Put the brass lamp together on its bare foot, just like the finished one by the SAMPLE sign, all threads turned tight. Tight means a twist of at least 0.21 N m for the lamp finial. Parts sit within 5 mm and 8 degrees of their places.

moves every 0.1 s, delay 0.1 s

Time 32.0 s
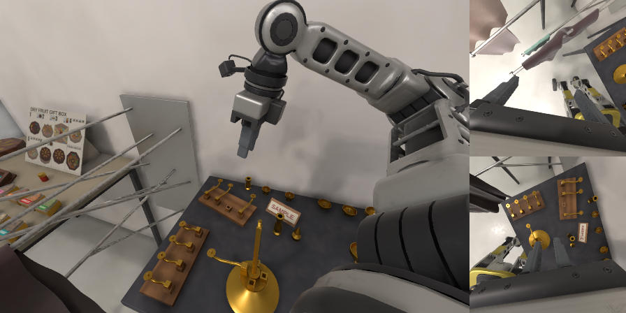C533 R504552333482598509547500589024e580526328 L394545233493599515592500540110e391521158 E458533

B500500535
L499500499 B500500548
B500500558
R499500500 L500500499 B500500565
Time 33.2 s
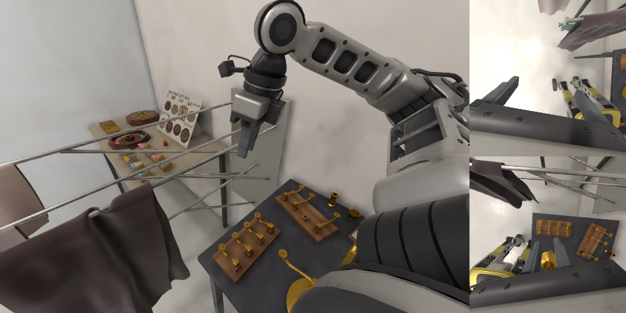C533 R504552333483598509546500589024e579526329 L394545232493599515592500540110e392521157 E458533

L500500501 B500500511
R501500500 B508500502
B523500499
B537500499
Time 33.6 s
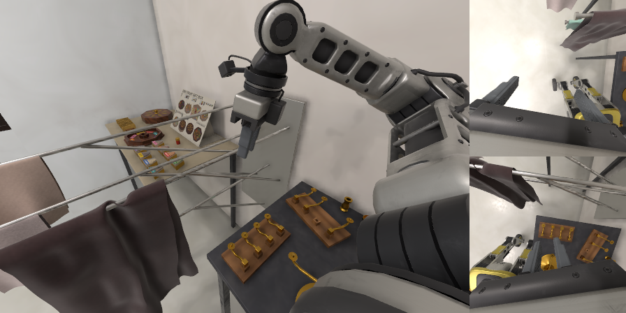C533 R504552333482598509546500589024e580526328 L393545232493599516592500540110e391521159 E458533

B543500500
B540500500
B527500500
L502499499
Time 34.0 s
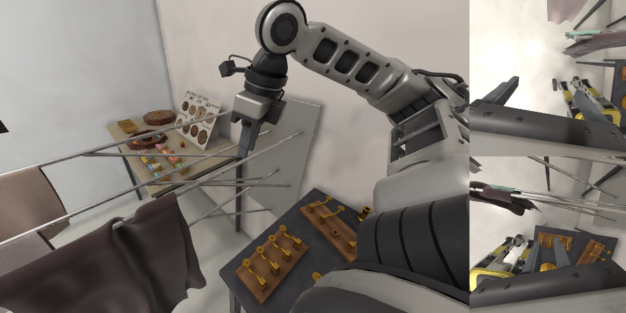C533 R504552333483598509546500589024e580526328 L394545232494599515592500540110e391521159 E458533

B499500498
B497500493
B499500487
B500500482
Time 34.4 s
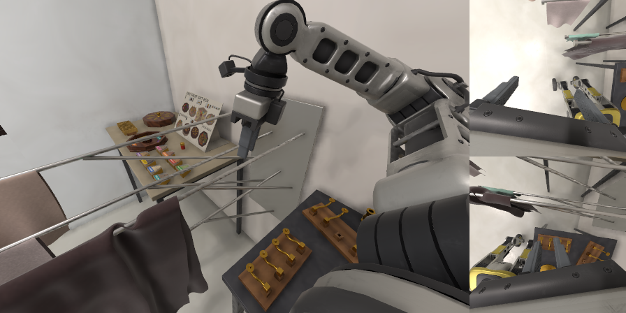C533 R504552333482598509546500589024e580526328 L394545233493599515592500540110e391521159 E458533

B501500478
B501500474
R501500500 B500500469
L500500501 B500500464
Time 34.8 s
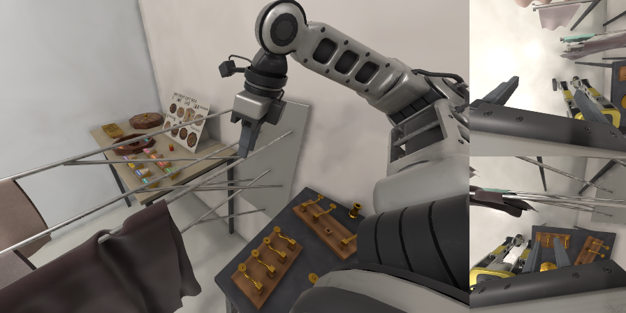C533 R504552333482598509546500589024e580526328 L394545233493599515592500540110e391521159 E458533

B500500460
B500500456
B500500452
B500500448
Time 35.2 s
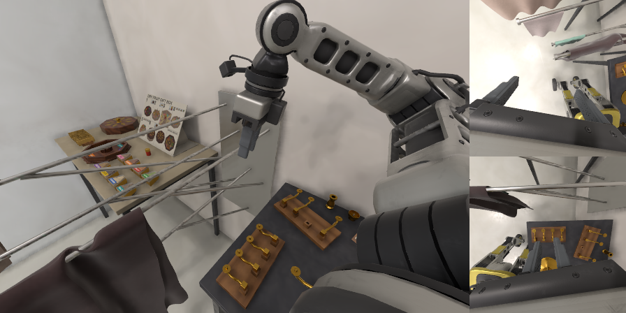C533 R505552333482598509546500589024e581526327 L394545233493599515592500540110e391521159 E458533

R501500500 B500500444
B500500440
L500500501 B500500437
B500500434
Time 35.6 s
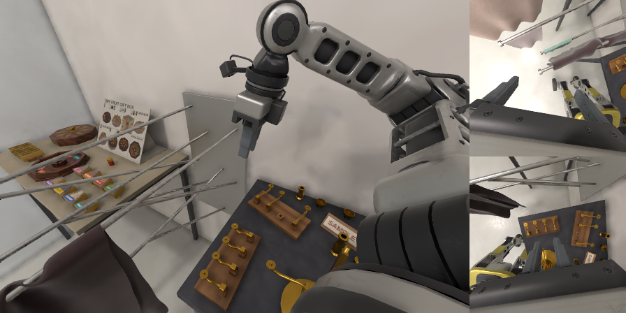C533 R505552333482598509546500589024e581526327 L394545233493599515592500540110e391521159 E458533

B500500431
B500500428
B500500426
B500500424
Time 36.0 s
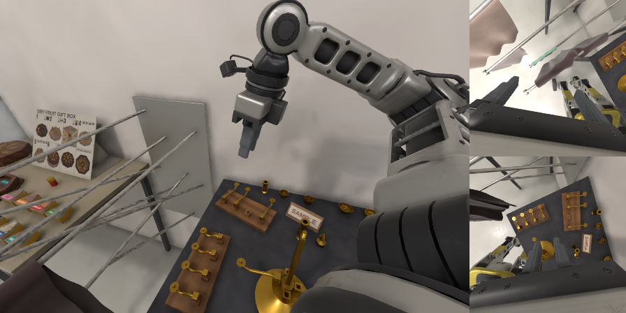C533 R505552333482598509546500589024e581526327 L394545233493599515592500540110e391521159 E458533

B500500422
B500500419
B500500418
B500500417
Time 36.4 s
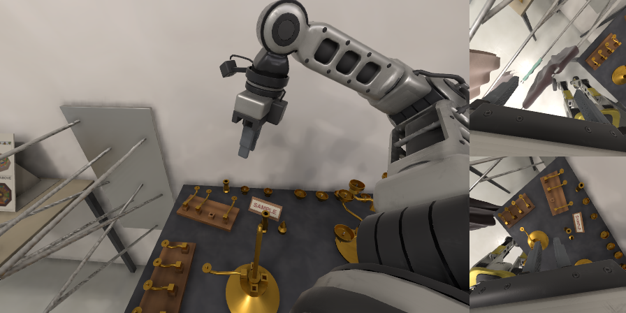C533 R505552333482598509546500589024e581526327 L394545233494599515592500540110e391521159 E458533

B500500416
B500500415
B500500414
B500500414
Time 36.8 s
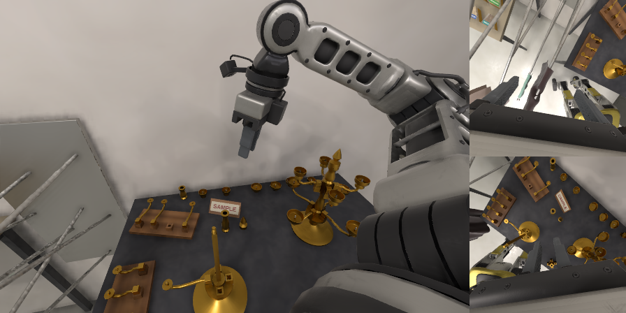C533 R505552333482598509546500589024e581526327 L394545233494599515592500540110e391521159 E458533

B500500414
B500500415
B500500415
B500500416
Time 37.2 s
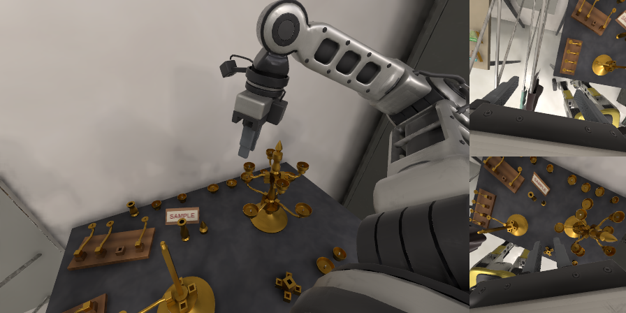C533 R505552333482598509546500589024e584526325 L394545233494599515592500540110e389521163 E458533

B500500417
B500500419
B500500420
B500500422
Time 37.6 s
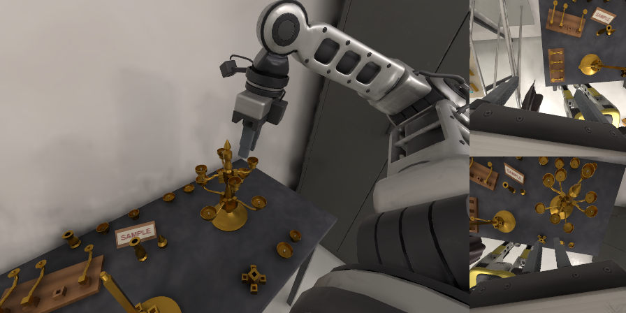C533 R505552333482598509546500589024e581526327 L394545233494599515592500540110e391521159 E458533

B500500424
B500500427
B500500429
B500500432
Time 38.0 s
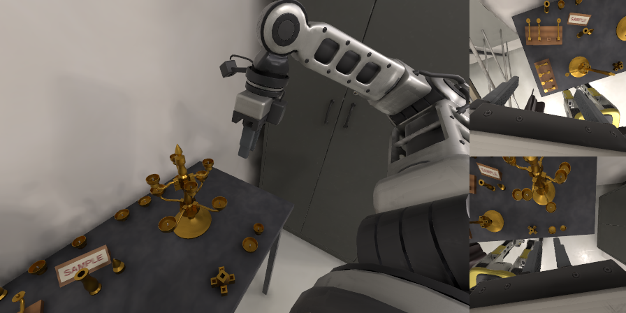C533 R505552333482598509546500589024e581526327 L394545233493599515592500540110e391521159 E458533

B500500435
B500500438
B500500441
B500500445
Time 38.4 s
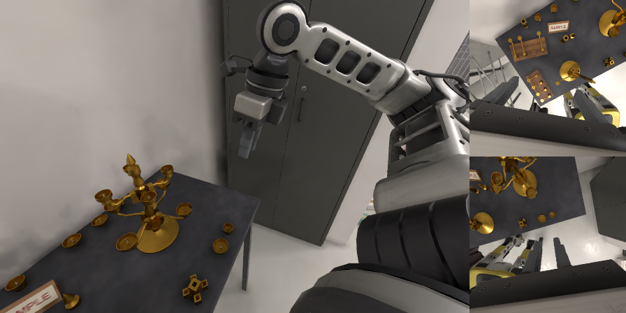C533 R505552333482598509546500589024e581526327 L394545233493599515592500540110e391521159 E458533

B500500449
L500500499 B500500454
B500500458
B500500461
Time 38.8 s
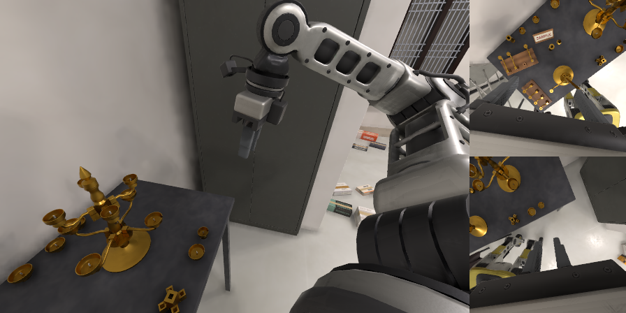C533 R505552333482598509546500589024e581526327 L394545233493599515592500540110e391521159 E458533

R499500500 B500500465
B500500470
B500500475
B500500480
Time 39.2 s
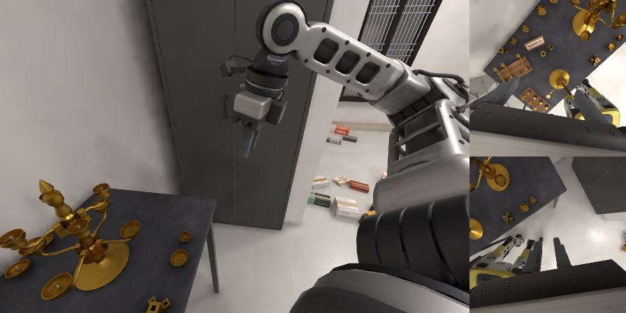C533 R505552333482598509546500589024e581526327 L394545233493599515592500540110e391521159 E458533

B500500485
L500500499 B500500489
B500500493
hold
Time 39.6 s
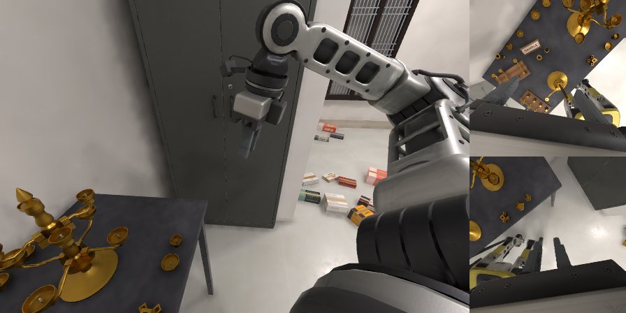C533 R505552333482598509546500589024e581526327 L394545233493599515592500540110e391521159 E458533

hold
hold
E504500
E519500
E545500
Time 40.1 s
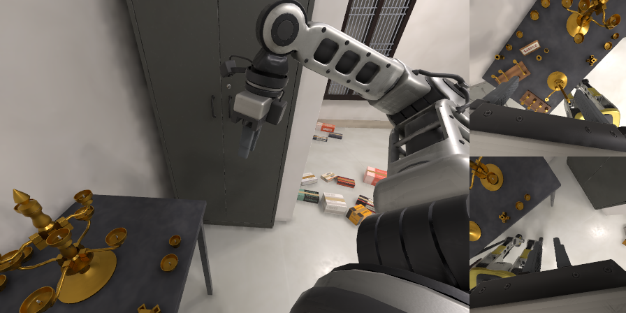C533 R505552333482598509547500588024e581526327 L394545233493599515592500539110e391521159 E458533

E576500
E606500
E631500
E649500
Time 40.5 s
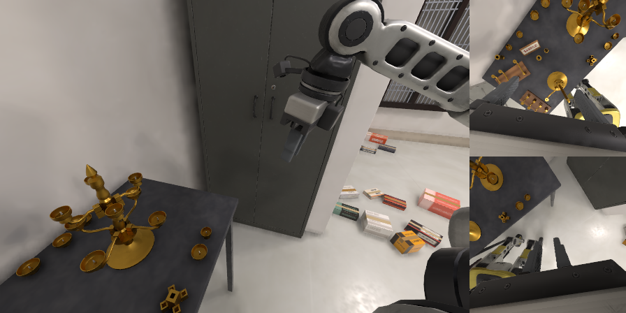C533 R533552327486598514569500572024e605526301 L399545261498599516599500513110e376521191 E474533

E659500
E660500
E653500
E638500
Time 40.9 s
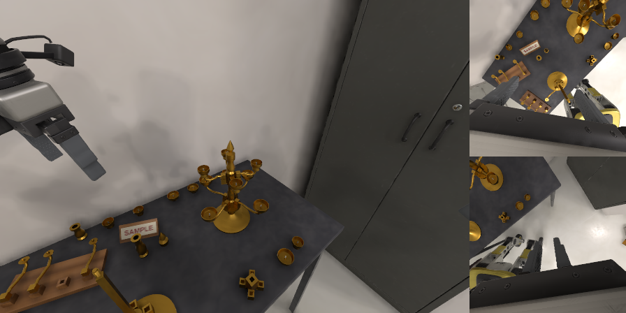C533 R587552284497598520599500514024e627526219 L441545316509599514586500449110e380521275 E512533

E615500
E586500
E552500
hold
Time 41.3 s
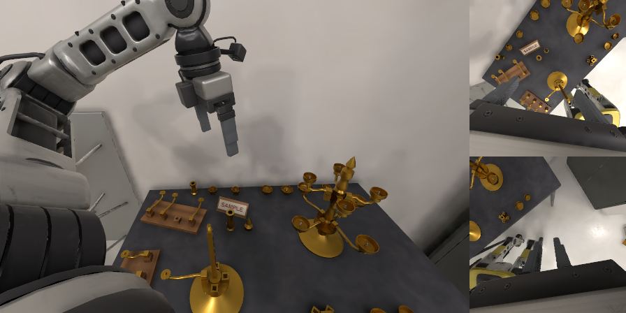C533 R603552227508598518591500458024e602526151 L498545333515599507544500410110e424521332 E545533

hold
hold
hold
hold
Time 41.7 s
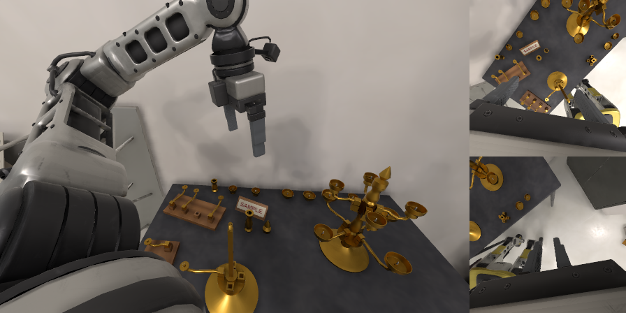C533 R603552221509598518588500453024e597526145 L504545333515599506539500408110e430521336 E548533

hold
L500516510501509499460
L500532520501520497460
L500540525500529495460
L500541525501534494500
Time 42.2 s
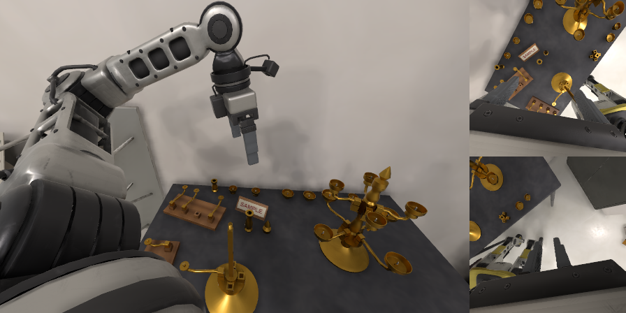C533 R603552221509598518588500453024e597526145 L504554338519598503520500402110e427525336 E548533

L500540522501537494500
L498538519500537494500
L496536517498537494460
L493535515498538494463
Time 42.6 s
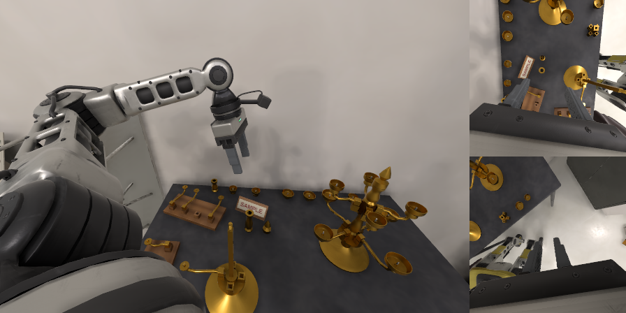C533 R603552221509598518588500453024e597526145 L503571348526596489465499406055e422533333 E548533

L491534512497538494500
L488534509496537495500
L485534507496537496500
L482534506495538496500e515498508
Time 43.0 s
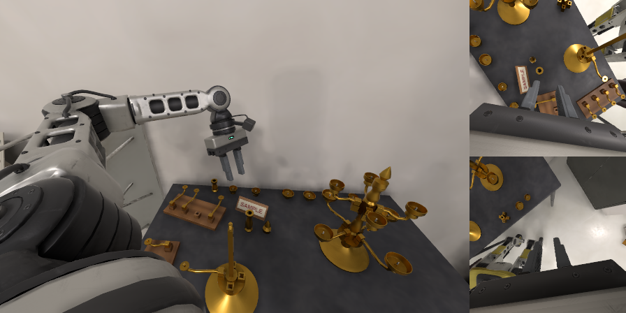C533 R603552221509598518588500453024e597526145 L499587353522592469420499440033e423535334 E548533

L479534505495538497500e519498510
L477536504495538498500e519500510
L474538503495537499500e520504510
L472538503494535500500e520506510
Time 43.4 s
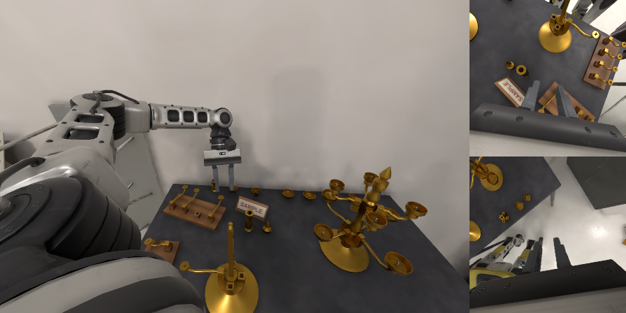C533 R603552221509598518588500453024e597526145 L489602355503588453400500493033e430535338 E548533

L474536503495529501500e518507508
L478533502497522501500e515507506
L485527502499514500500
L491520502500507500500
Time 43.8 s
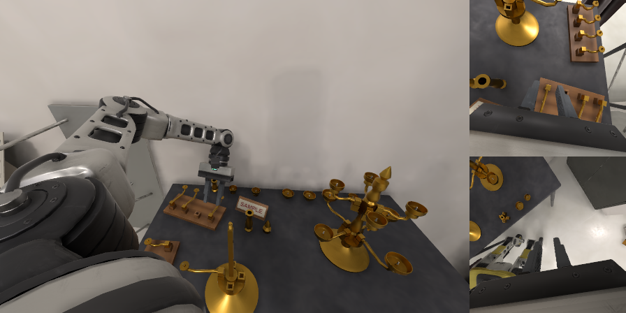C533 R603552221509598518588500453024e597526145 L479617356483585450405500532033e439537342 E548533

L495511501500503500500
hold
hold
hold
hold
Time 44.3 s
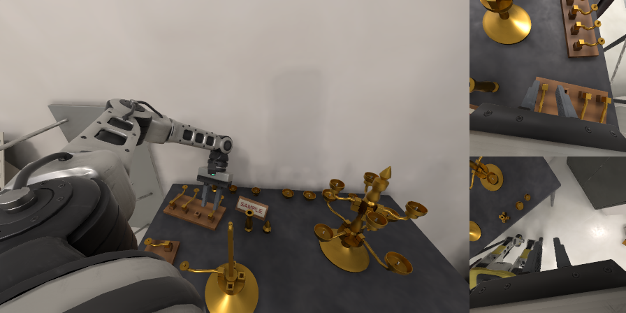C533 R603552221509598518588500453024e597526145 L477621356481585451407500536033e440539342 E548533

hold
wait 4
L501508500
L503516500
L502520500
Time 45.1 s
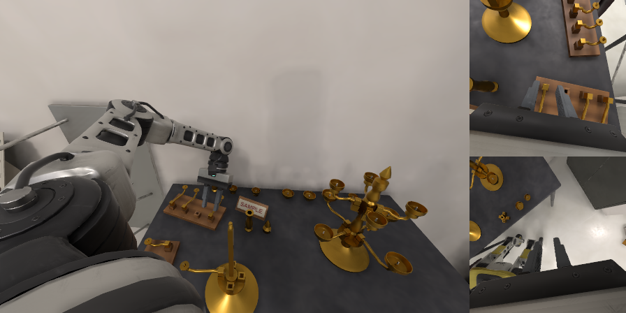C533 R603552221509598518588500453024e597526145 L478624356481585451407500536033e441539342 E548533

L501519500e505511500
L500514501e505509501
L500509500e504505501
L501505500
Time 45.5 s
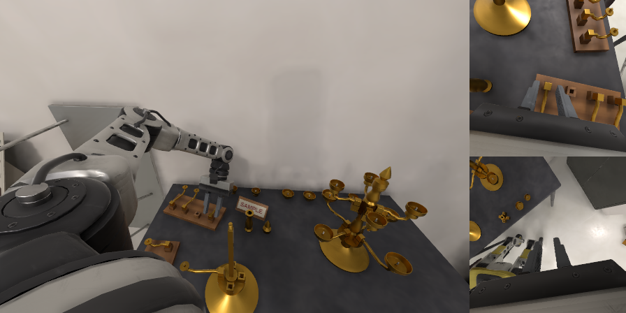C533 R603552221509598517588500453024e597526145 L478631356481585450407500536033e445544343 E548533

hold
hold
L500500500500500500487
hold
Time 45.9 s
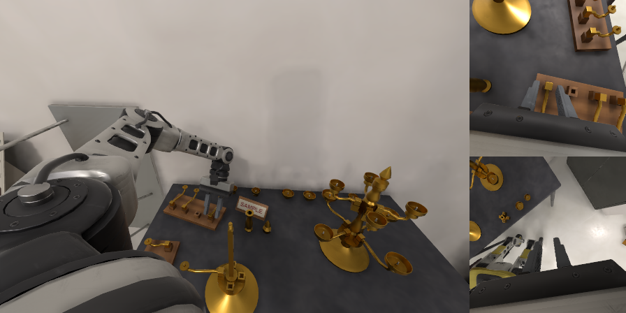C533 R603552221509598518588500453024e597526145 L478632356481585451407500536028e445544343 E548533

hold
hold
L500500500500500500480
hold
hold
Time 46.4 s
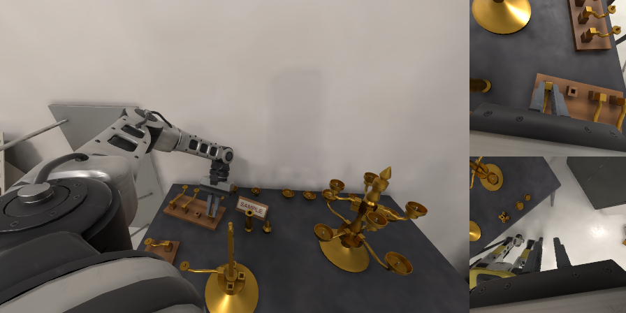C533 R603552221509598518588500453024e597526145 L478632356481585451407500536013e445544343 E548533

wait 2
L500498500
L500494500
L500488500
L500485500
L500483500
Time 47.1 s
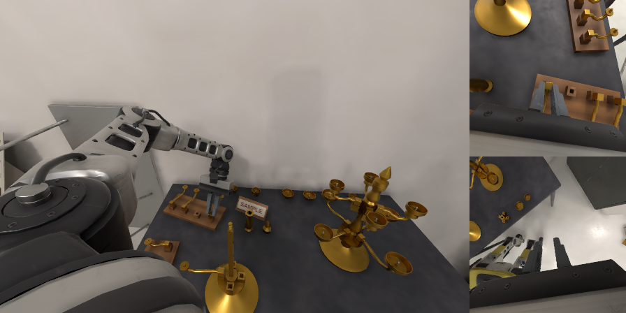C533 R603552221509598518588500453024e597526145 L478629356481585451407500536013e443543343 E548533

L500484500
L500490500
hold
hold
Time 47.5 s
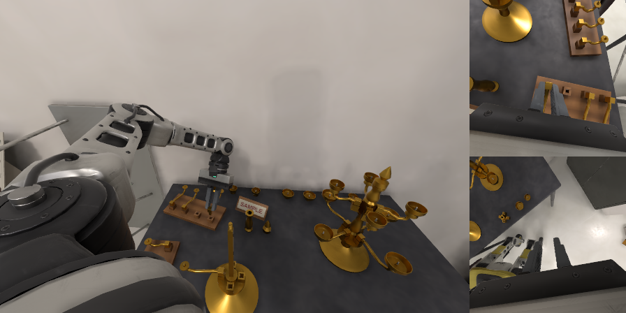C533 R603552221509598518588500453024e597526145 L478623356481585451407500536013e441541342 E548533

hold
L507489490500504500500
L515478479500510500500
L521474471501517500500
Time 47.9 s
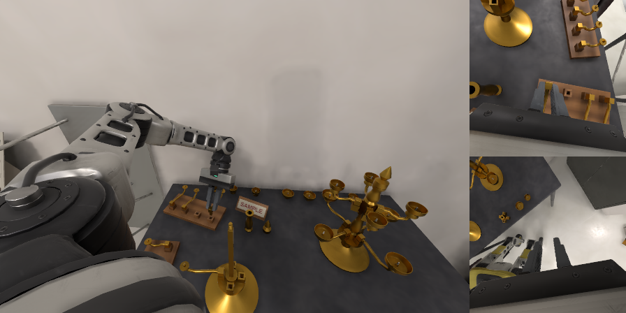C533 R603552221509598517588500453024e597526145 L480620353479585452408500540013e440541342 E548533

L524475467501523500500e509490504
L525477465500528500500e518490505
L526479464500531500500e526492507
L527482464500533499500e533493507
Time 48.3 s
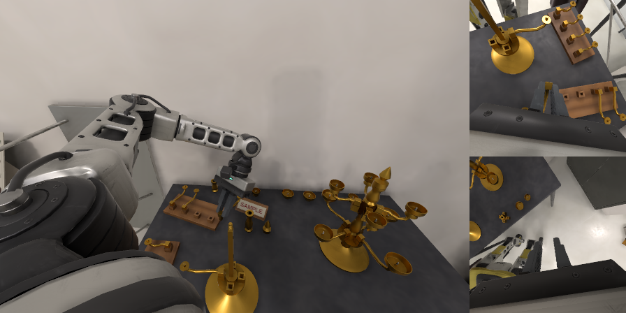C533 R603552221509598517588500453024e597526145 L490610339463586464429499571013e444537343 E548533

L527486464500533499500e537492506
L528491463500532499500e546494504
L528496462500531499500e550496501
L524500460499528499500
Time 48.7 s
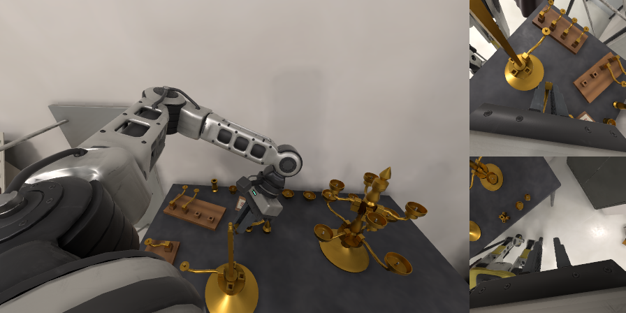C533 R603552221509598517588500453024e597526145 L502605322451586487472499596013e460534346 E548533

L516505460499524499500
L502509466500518499500
L491512473500513500500
L489513481499507500500
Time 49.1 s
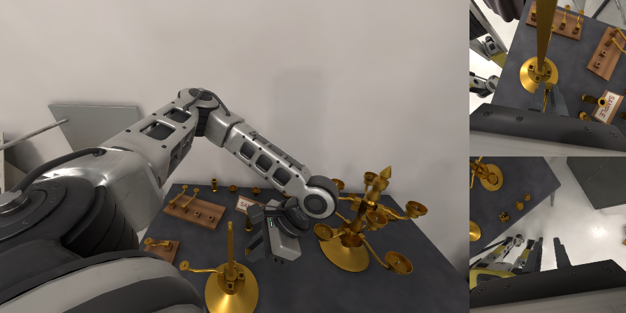C533 R603551221509598518588500453024e597526145 L506607307450587504506499600013e478534345 E548533

L491512488
L495507494
hold
hold
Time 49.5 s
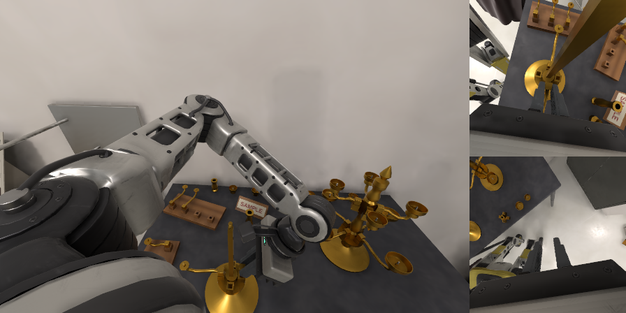C533 R603551221509598518588500453024e597526145 L503611302450587505510500600013e480537344 E548533

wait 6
L500501500
L499503500
L498505500501501500500
L499505500
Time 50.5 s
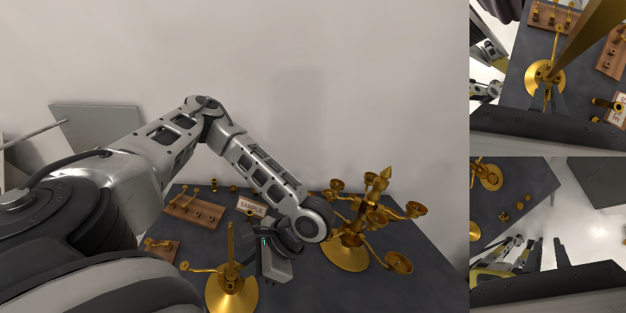C533 R603551221509598518588500453024e597526145 L503612302450587505510500600013e480538344 E548533

L500505500500500500500
L500505500
L500506500
L499507501
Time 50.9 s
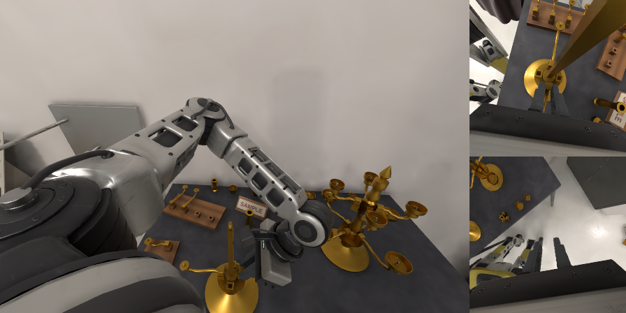C533 R603551221509598518588500453024e597526145 L503614302450587505510500599013e481539344 E548533

L500506501
L500505501
L500504501
hold
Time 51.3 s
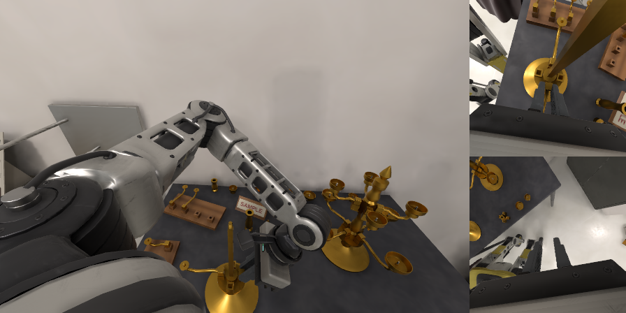C533 R603551221509598518588500453024e597526145 L503616302450587505510500600013e481540344 E548533

L499501501
hold
hold
L500500500500500500500
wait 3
L500500500500500500511
hold
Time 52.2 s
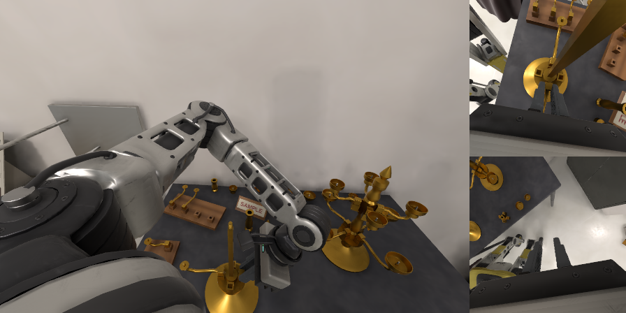C533 R603551221509598518588500453024e597526145 L503616302450587505510500600024e481541344 E548533

hold
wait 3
L510486504500499500500
L520473509501497500509
L518473522500492500500
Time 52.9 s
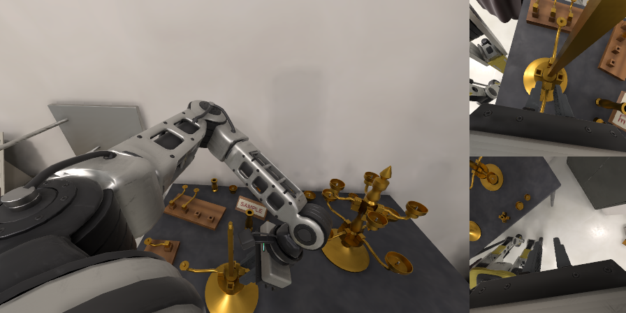C533 R603551221509598518588500453024e597526145 L505614302450587505509500600024e482539344 E548533

L508482535500487499500
L489494540500482498500
L472503539500479497500
L463507537501478497500e440500500
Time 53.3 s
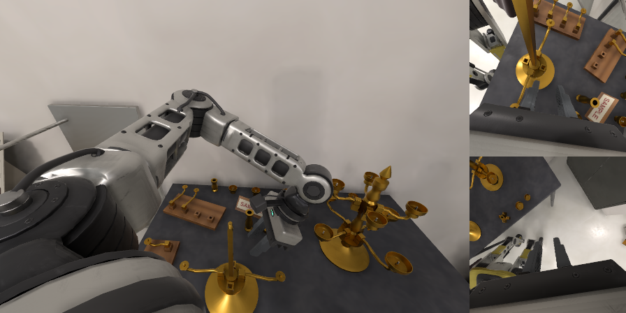C533 R603551221509598518588500453024e597526145 L508606315452587495491500600033e472535345 E548533

L461508534501476498500e442500495
L461509533501475498500e444504491
L461509534502474497500e446505486
L461509534502474497500e451504484
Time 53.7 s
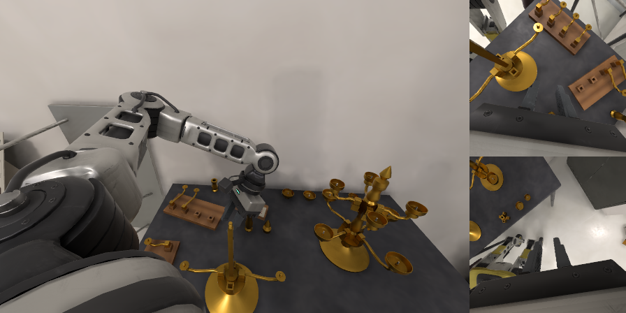C533 R603552221509598518588500453024e597526145 L491610331460589480456500590033e445536344 E548533

L461509534502475498500e460504483
L461509534502476499500
L461509534502476499500
L462509534503479499500
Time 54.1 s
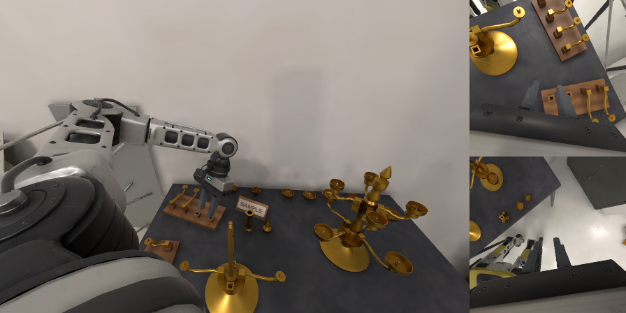C533 R603552221509598518588500453024e597526145 L474614346473591469425500566033e427538336 E548533

L464509533503482499500
L468509529502486499500
L473510524501490499500
L480510518501494500500
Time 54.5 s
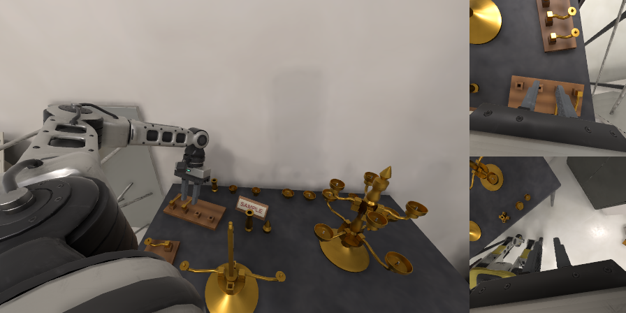C533 R603551221509598518588500453024e597526145 L458618360485593465409501542033e420539332 E548533

L487510512501497501500
L493506506
L498502502
hold
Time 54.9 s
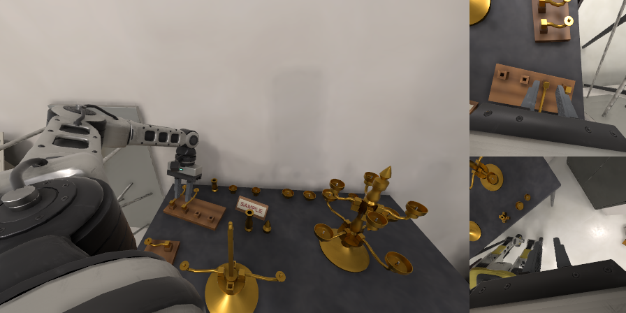C533 R603552221509598518588500453024e597526145 L452621366487593465407500536033e421539332 E548533

hold
hold
hold
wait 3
L501508500
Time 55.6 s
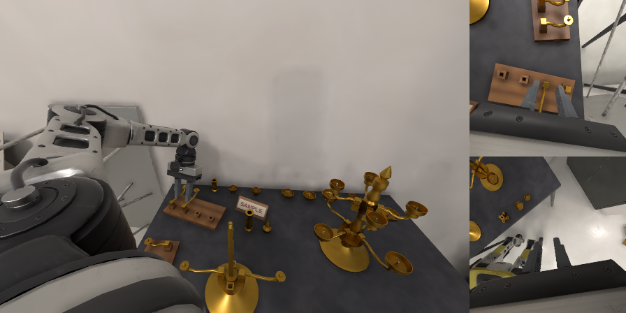C533 R603552221509598518588500453024e597526145 L452622366486593465407500536033e421539333 E548533

L501517500
L501520500
L500518500
L500514500
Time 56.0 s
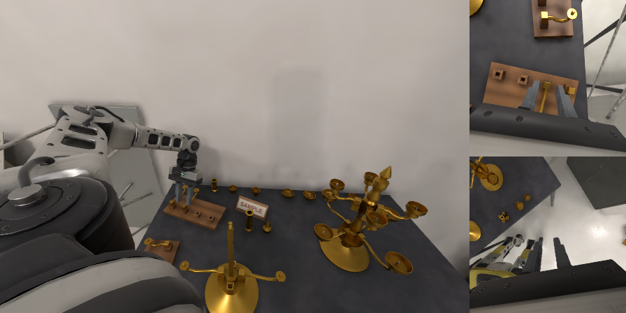C533 R603552221509598518588500453024e597526145 L452627366486593465407500536033e424540334 E548533

L500509501
L500505500
L500503500
L500501500
